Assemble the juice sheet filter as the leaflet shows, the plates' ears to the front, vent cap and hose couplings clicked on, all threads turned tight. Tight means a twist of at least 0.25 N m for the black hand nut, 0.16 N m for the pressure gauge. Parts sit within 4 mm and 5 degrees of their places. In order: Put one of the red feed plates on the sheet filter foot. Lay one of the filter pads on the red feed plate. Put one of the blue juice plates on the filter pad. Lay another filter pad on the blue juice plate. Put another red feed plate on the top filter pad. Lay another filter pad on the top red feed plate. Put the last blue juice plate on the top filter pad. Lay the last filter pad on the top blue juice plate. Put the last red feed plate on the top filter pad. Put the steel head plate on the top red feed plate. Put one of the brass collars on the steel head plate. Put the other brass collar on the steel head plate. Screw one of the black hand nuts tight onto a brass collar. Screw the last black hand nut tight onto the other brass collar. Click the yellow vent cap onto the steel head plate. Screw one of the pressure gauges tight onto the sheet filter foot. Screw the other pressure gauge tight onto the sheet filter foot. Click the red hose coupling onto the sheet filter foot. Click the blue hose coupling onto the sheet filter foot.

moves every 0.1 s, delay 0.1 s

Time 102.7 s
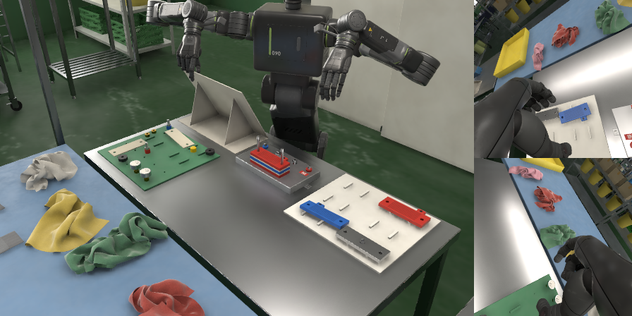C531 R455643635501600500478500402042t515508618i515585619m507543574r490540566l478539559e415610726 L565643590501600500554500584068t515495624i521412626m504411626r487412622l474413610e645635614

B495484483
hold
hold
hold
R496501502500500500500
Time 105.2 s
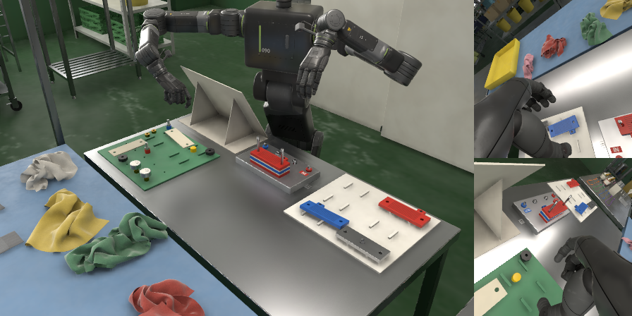C531 R439689661501600505595501470040t515509617i515585618m507543574r490540566l478540559e412626737 L557643593500600500557500582068t515495624i521412626m504411626r487412622l474413610e639634614

R493529530501463501500
R493529530501463501500
R494530529501464501500e499504488
R494531527501464501500
R495532524501465501500
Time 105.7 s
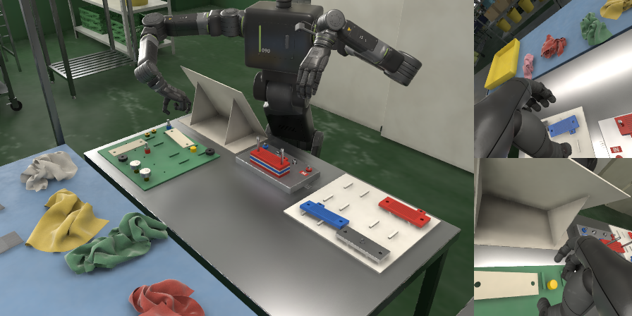C531 R435704675497600506596501528040t515509617i515585618m507543574r490540566l478540559e411629732 L557643593500600500557500582068t515495624i521412626m504411626r487412622l474413610e639635613

R496534520501469501500
R498532514501481501500
R499527508
R500516504500499500500
R500505501500500500500
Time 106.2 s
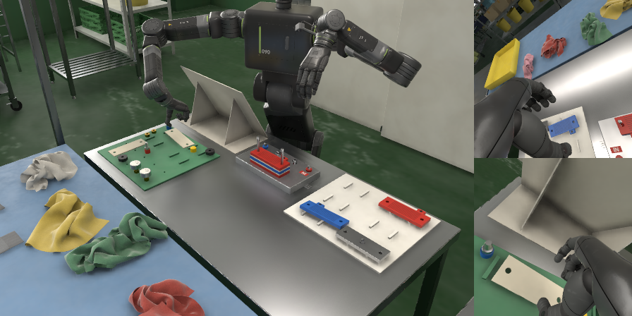C531 R434720682494600506580501560040t515509617i515585618m506543574r490540566l478540559e412634727 L557643593500600500557500582068t515495624i521412626m504411626r487412622l474413610e639635613

hold
hold
hold
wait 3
R500511500
R500523500
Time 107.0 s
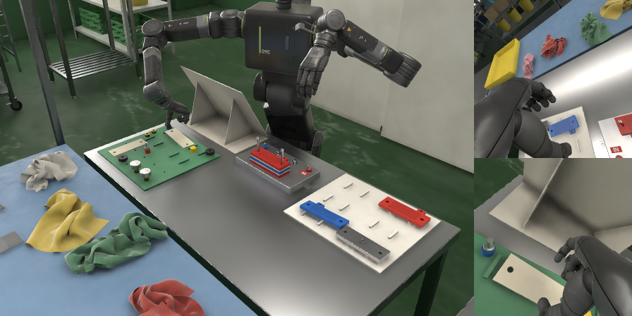C531 R434722682494600505580501560040t515509617i515585618m507543574r490540566l478540559e412635726 L557643593500600500557500582068t515495624i521412626m504411626r487412622l474413610e639635613

R500530500
R501528500
R501523500
R501516501
R500508501
